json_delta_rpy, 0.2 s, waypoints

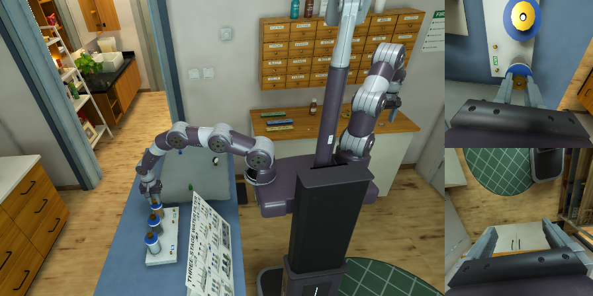R 299 -420 427, 0 0 -100, 0 100 0, 94. L 217 706 147, 0 -1 -100, 14 99 -1, 27. Base. Camera -720 404 1111, 81 -4 -59, -10 -99 -6

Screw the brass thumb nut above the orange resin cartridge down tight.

{"right": {"position": {"x": -0.3, "y": -0.1, "z": 0.0}}, "left": {"position": {"x": -1.4, "y": -0.1, "z": 1.3}, "rotation": {"roll": 0.0, "pitch": 0.1, "yaw": -26.0}, "grip": 0.24}, "base": {"forward": 0.1, "left": -0.2, "turn_left": 0.0}}
